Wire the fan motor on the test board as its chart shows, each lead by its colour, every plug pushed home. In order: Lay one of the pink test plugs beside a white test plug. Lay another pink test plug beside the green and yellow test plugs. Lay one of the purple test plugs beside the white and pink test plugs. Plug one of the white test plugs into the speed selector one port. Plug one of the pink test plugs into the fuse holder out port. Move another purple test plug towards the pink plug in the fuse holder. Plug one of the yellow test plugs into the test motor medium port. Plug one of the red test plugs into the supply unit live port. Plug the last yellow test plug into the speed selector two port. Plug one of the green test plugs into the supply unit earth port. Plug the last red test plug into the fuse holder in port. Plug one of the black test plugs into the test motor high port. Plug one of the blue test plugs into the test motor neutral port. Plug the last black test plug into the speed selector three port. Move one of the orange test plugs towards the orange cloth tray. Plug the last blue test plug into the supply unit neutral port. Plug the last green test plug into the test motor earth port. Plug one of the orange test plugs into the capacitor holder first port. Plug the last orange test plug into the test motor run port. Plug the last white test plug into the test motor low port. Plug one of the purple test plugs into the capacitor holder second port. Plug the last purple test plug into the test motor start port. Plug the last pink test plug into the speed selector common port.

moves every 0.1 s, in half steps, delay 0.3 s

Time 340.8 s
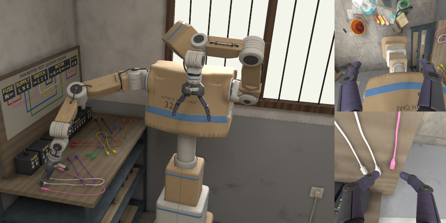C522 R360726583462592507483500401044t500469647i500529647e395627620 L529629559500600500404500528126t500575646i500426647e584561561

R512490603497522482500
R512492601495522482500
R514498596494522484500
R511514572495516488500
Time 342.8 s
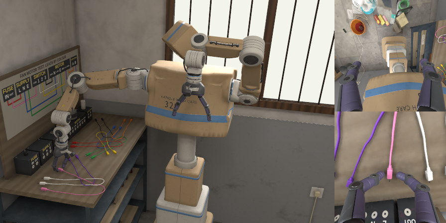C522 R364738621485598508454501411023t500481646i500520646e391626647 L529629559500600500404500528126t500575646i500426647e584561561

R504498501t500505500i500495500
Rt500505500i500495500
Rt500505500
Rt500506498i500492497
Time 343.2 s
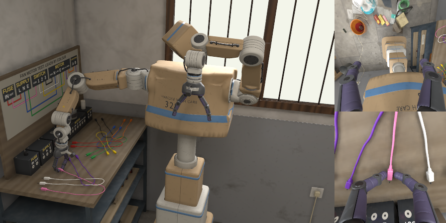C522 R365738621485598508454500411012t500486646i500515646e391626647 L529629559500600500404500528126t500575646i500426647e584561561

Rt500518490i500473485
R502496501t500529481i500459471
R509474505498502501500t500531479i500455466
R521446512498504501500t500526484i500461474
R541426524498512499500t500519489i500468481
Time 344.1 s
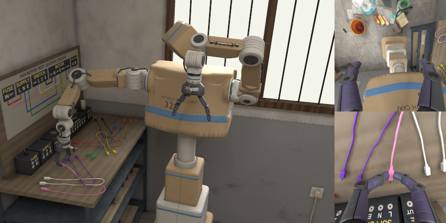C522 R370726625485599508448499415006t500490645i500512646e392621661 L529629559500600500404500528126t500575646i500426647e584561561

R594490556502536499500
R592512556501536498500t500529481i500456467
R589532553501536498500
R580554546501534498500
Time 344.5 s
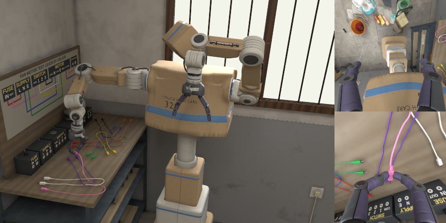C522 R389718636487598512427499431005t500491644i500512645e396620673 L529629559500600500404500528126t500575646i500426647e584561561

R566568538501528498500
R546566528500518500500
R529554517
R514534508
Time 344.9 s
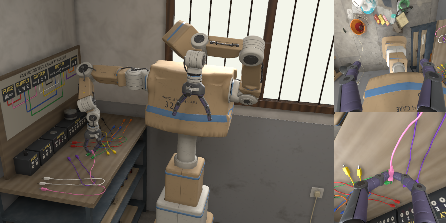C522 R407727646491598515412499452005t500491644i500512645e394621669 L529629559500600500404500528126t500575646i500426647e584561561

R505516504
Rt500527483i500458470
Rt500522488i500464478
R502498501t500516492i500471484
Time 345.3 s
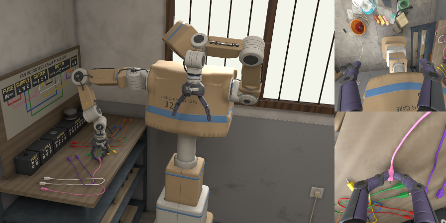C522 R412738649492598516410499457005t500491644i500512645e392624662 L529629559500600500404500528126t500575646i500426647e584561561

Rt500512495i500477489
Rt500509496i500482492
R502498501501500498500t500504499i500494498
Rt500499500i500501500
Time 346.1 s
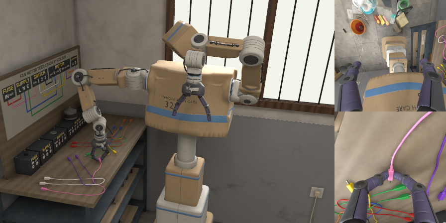C522 R412738649493599516410500457009t500489645i500514646e393624662 L529629559500600500404500528126t500575646i500426647e584561561

R477434500503498503500t500489500i500509500e511474543
R452430499509496505500e510474530 Le497500497
R426448497513494506500
R409474499516494509500
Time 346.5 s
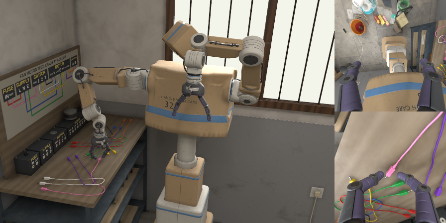C522 R410731649493599516410500457038t500473645i500527646e395620670 L529629559500600500404500528126t500575646i500426647e584560561

R401486497518492509500
R401492497516492509500
R399494496516492511500
R407498498516492511500
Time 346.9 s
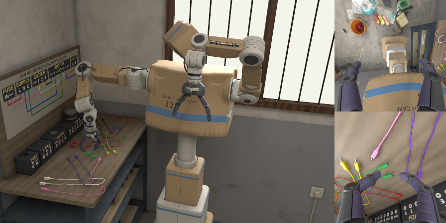C522 R393722649487596524412500453040t500472646i500528646e394619669 L529629559500600500404500528126t500575646i500426647e583561560

R432514499512494510500
R463528500507496506500
R485520500
hold
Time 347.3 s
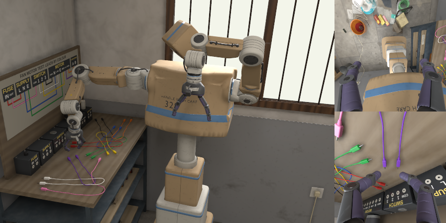C522 R372723648480592534415501448040t500472646i500528646e392622660 L529629559500600500404500528126t500575646i500426647e584561560

hold
hold
R503514503499498502500t500504500i500496500
R503534503499496504500
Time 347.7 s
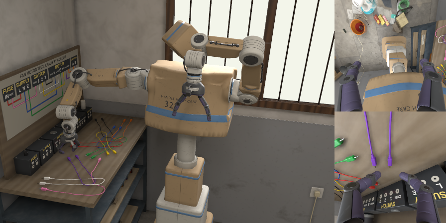C522 R368726648478591536415501447040t500472646i500528646e392623658 L529629559500600500404500528126t500575646i500426647e584561560

R503542505499494502500t500504501i500496501
R503540505t500504501i500496501
R502530501t500504500i500496500
R502520501t500506500i500494500
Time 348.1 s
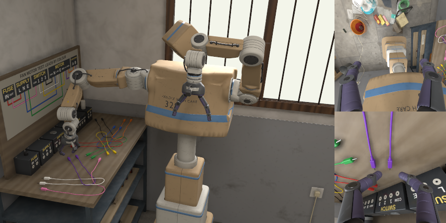C522 R368732648476591535416499445034t500475646i500525646e391625655 L529629559500600500404500528126t500575646i500426647e584561560

R504508501t500506500i500494500
R504500501t500505500i500495500
Rt500505500i500494500
Rt500506500i500494500
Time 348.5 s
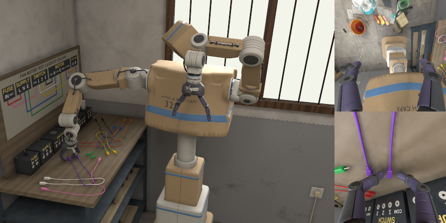C522 R368738649476591535417500444023t500481646i500520647e391628652 L529629559500600500404500528126t500575646i500426647e584561560

Ri500494500
Rt500506500i500494500
Rt500507499i500494499
Rt500508497i500490496
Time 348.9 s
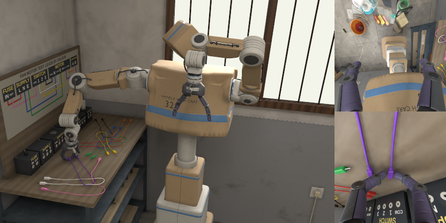C522 R369738649477591535417500444012t500485647i500514647e391628652 L529629559500600500404500528126t500575646i500426647e583561560

R499498498t500521489i500472483
R496476491499498502500t500531480i500458468
R496446484499496502500t500533478i500455464
R494416471499484502500t500528483i500460472
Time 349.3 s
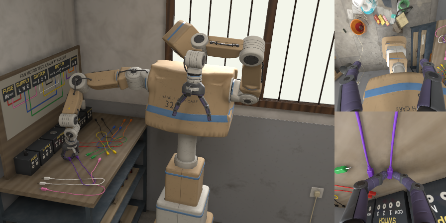C522 R368738649477591535417500444007t500488646i500511647e391628652 L529629559500600500404500528126t500575646i500426647e583561561

R489402459499470502500t500526485i500461474
R481404443500458500500t500529482i500458469
R473420428502452501500t500531479i500455464
R467440418502450501500
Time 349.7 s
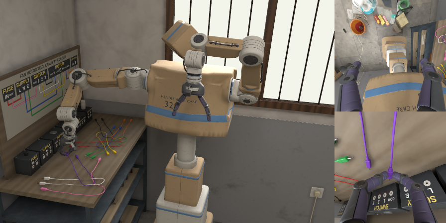C522 R366723642472591531424499435005t500489645i500510646e392622658 L529629559500600500404500528126t500575646i500426647e584561560

R464454407502448501500
R463472404501448502500t500531480
R462488402499450502500t500526485i500460472
R463506404499450502500t500525486i500461474
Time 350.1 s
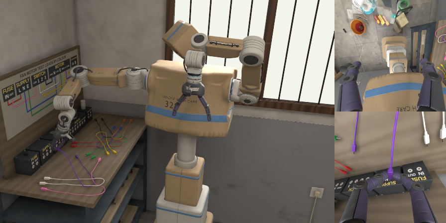C522 R358709624463591519454500411005t500489645i500510646e391620656 L529629559500600500404500528126t500575646i500426647e584561560

R463524406499450502500t500528483i500458469
R463544410499448502500t500531480i500455464e501518446
R469562420499448502500e505524441
R473576434498454501500
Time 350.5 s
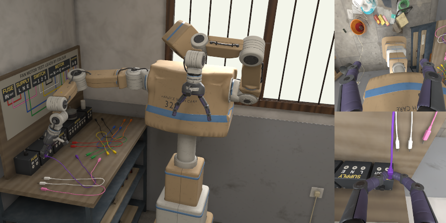C522 R349711602458591504490500400005t500489645i500510646e390623645 L529629559500600500404500528126t500575646i500426647e584561560

R481586451498462501500
R487582467498476501500
R492562483
R500536494
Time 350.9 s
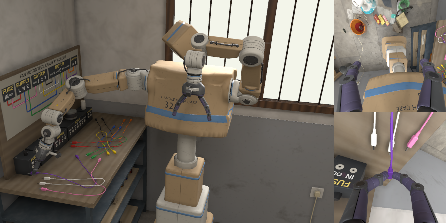C522 R343728586459591490524500403005t500489645i500510646e392631632 L529629559500600500404500528126t500575646i500426647e584561561

R504516501
R503504503t500529482i500457467
Rt500524487i500463475
Rt500518491i500470482
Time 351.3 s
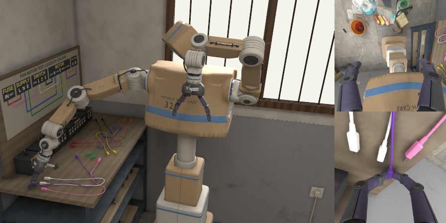C522 R341738583459590488528500404005t500489645i500510646e395638626 L529629559500600500404500528126t500575646i500426647e584561561

Rt500514494i500476487
hold
hold
hold
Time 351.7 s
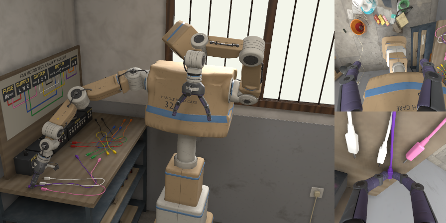C522 R341738583459590488528500404006t500488646i500510646e396638626 L529629559500600500404500528126t500575646i500426647e584561561

R503496505
hold
hold
hold
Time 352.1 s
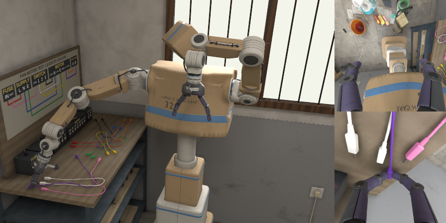C522 R341738583459590488528500404006t500488646i500510646e396638626 L529629559500600500404500528126t500575646i500426647e584561561

R504496501502500501500t500508497i500487495
Rt500499500i500499500
Rt500498500i500502500
R503492503t500496500i500504500
R503470503t500491500i500511500
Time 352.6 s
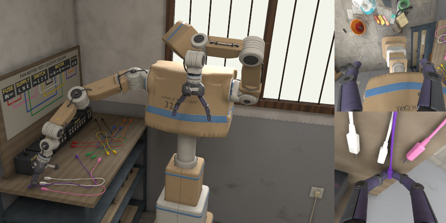C522 R341738583459590489528501404008t500487646i500511647e396638626 L529629559500600500404500528126t500575646i500426647e584561561

R507446506500502500500t500485500i500517500
R519430522502512494500t500489500i500513500
R533426543501522488500
R548444564502530486500t500499500
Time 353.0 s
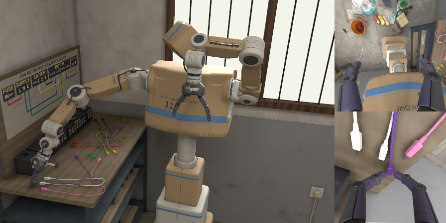C522 R342733584459590489527500404028t500477646i500521647e394634629 L528629559500600500404500528126t500575646i500426647e584561561

R556476574503532484500
R545506561502528486500
R526526539503520490500
R514520517502510494500
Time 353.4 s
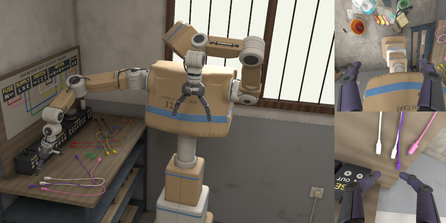C522 R351722596466594497508500400041t500471646i500528647e391626641 L529629559500600500404500528126t500575646i500426647e584561561

hold
hold
hold
R503512503t500506500i500494500e501502488
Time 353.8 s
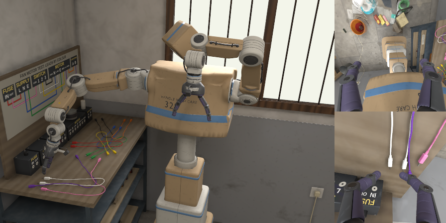C522 R354726601470595501499500400041t500471646i500528647e391627642 L528629559500600500404500528126t500575646i500426647e584561561

R505530504498500499500
R504536501t500506500
R506538502t500506500i500494500
R503530503t500506500i500494500
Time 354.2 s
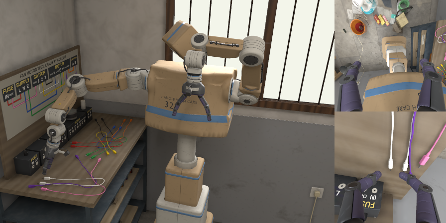C522 R355729601471596500498500400032t500475646i500524647e391628641 L529629559500600500404500528126t500575646i500426647e584561561

R503522503t500506500i500494500
R504512501t500506500i500494500
R504506501t500506500i500494500
Rt500506500i500494500
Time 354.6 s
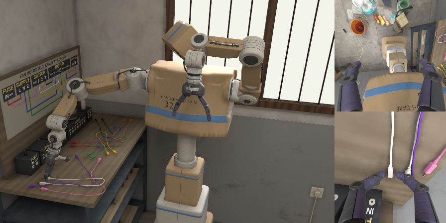C522 R355737601471596500498500400019t500483646i500518647e392632638 L529629559500600500404500528126t500575646i500426647e584561561

Rt500506500i500494500
Rt500507497i500490496
Rt500519489i500472484
Rt500530481i500457469
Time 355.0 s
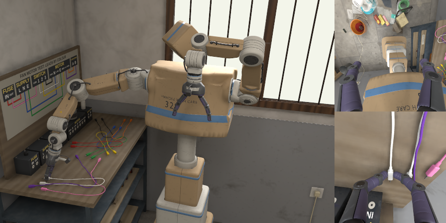C522 R355738601471596500498500400009t500488647i500513648e392632637 L529629559500600500404500528126t500575646i500426647e584561561

Rt500533478i500455464
Ri500455465
hold
R503494503
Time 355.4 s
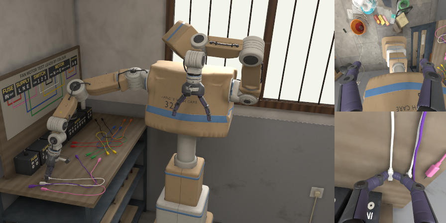C522 R355738601471596500499500400005t500490645i500511646e392633637 L529629559500600500404500528126t500575646i500426647e583561561

R503474503
R504450499t500527484i500460472
R511426497t500521489i500466480
R526414497501502498500t500516492i500474486
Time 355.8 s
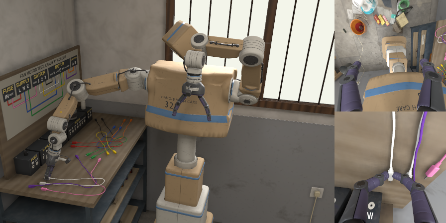C522 R355736601471596500499500400005t500490645i500511646e392631638 L529629559500600500404500528126t500575646i500426647e584561561

R553426490501504498500t500520490i500469482
R573452486502504501500t500523487i500465478
R573472486t500527485i500461474
R557486489t500529482i500458469
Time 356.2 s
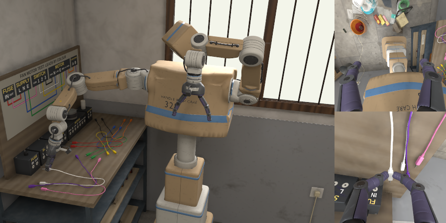C522 R361721600471596500497499400006t500489645i500511646e390625644 L529629559500600500404500528126t500575646i500426647e584561561

R535494493i500459470
Rt500525485i500462475
Rt500520490i500469482
Rt500515494i500476488
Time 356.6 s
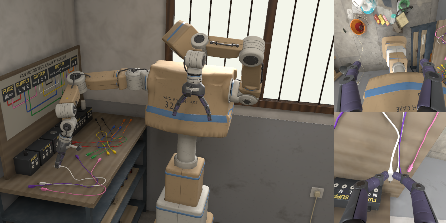C522 R372717597471596501496500400005t500490645i500511646e390624643 L529629559500600500404500528126t500575646i500426647e584561561

Rt500515493 B500499499
B496494491
B489485477
B483477464
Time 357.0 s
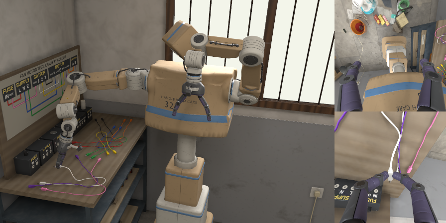C522 R372717597471596501496500400006t500489646i500511646e390624643 L528629559500600500404500529126t500575646i500426647e583561561

B480473456
B481473457
B486479468
B492489483
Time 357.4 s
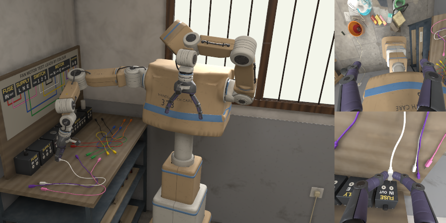C522 R363717622471596504486500401006t500489646i500511646e386624666 L515629569500600500407500538126t500575646i500426647e570561565

hold
hold
R504496500500502500500
hold
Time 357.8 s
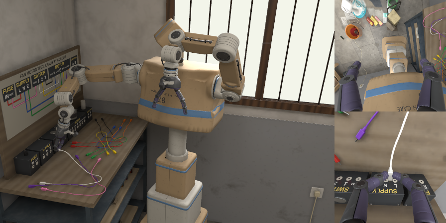C522 R359717638472596506480500402006t500489646i500511646e384624680 L507629575500600500410500543126t500575646i500426647e563561567

hold
hold
hold
hold
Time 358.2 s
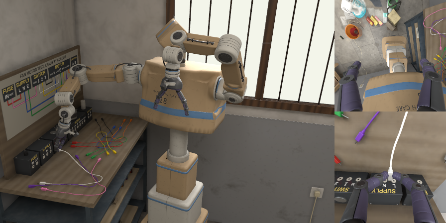C522 R359718638472596506480500402006t500489646i500511646e384624680 L507629575500600500410500544126t500575646i500426647e561561568

hold
hold
R505498527
R510500554
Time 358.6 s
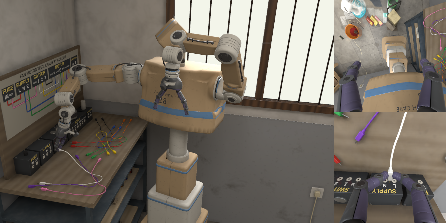C522 R359717638472596506480500402006t500489646i500511646e384624680 L507629575500600500410500543126t500575646i500426647e562561568

R513500576500500502500
R515500592
R516502601500500502500
R514506600
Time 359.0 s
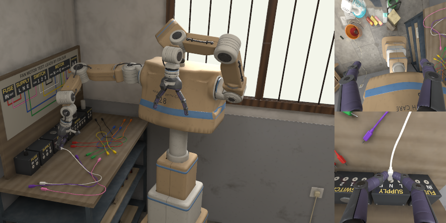C522 R360718648471596506480500402006t500489646i500511646e386623689 L507629575500600500410500543126t500575646i500426647e562561568

R505520595502498502500
R496534584
R486542551t500520490i500472484
R481540522t500523487i500467480
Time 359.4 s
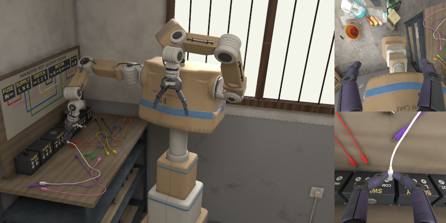C522 R362721670470595507480500402006t500489646i500511646e392618705 L507629575500600500410500543126t500575646i500426647e562561568

R489524507t500526485i500463476
Rt500528483i500460472
hold
Rt500522488i500467480
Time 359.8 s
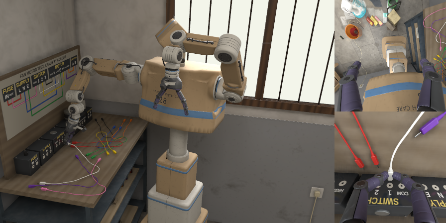C522 R359730677470595507480501402005t500489645i500511646e392619705 L507629575500600500410500543126t500575646i500426647e562561568

R502496500t500516493i500475487
R490496501498502500500t500515493i500476488
R477496503
R475496507498502498500
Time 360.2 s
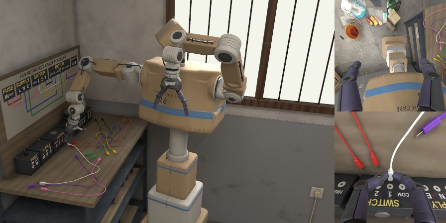C522 R359730677470595507480500402006t500489645i500511646e392619705 L507629575500600500410500543126t500575646i500426647e562561568

R477496507
R483496504
R487496505t500518491i500474486
R491498505t500521489i500469482
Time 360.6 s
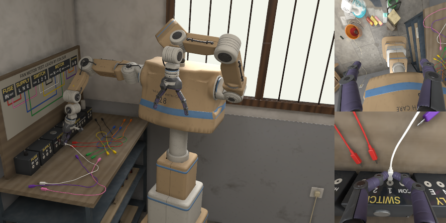C522 R353730678471596506479499402006t500489646i500511646e391619704 L507629575500600500410500543126t500575646i500426647e562561568

R489498505t500524487i500465478
R487498505t500527484i500461474
R483498504t500529481i500458469
R479498506t500532479i500455465
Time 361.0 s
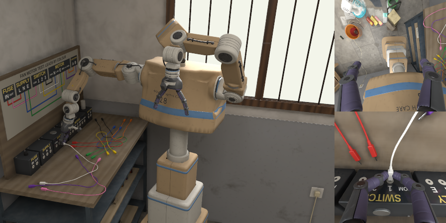C522 R352730678472596506479499402006t500489646i500511646e391619704 L507629575500600500410500543126t500575646i500426647e561561568

R481500506
hold
hold
hold
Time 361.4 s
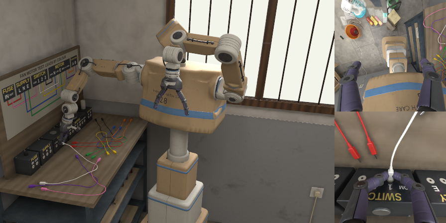C522 R351730678472596506479500402005t500490645i500511646e391620703 L508629575500600500410500543126t500575646i500426647e561561568

hold
R496498502
R508498499
R508498499
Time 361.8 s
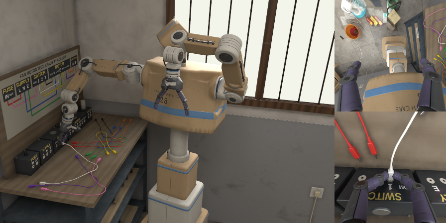C522 R351730678472596506479500402005t500490645i500511646e391620703 L508629575500600500410500543126t500575646i500426647e561561568

hold
hold
R506496499
Rt500523487i500465479
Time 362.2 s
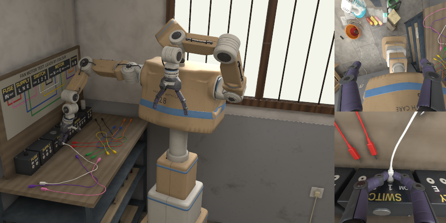C522 R351730678471596506479499402005t500490645i500511646e391619704 L507629575500600500410500543126t500575646i500426647e561561568

R506496499502500500500t500508497i500487495
Rt500499500i500501500
R506496501t500497500i500503500
R508492499t500496499i500504499
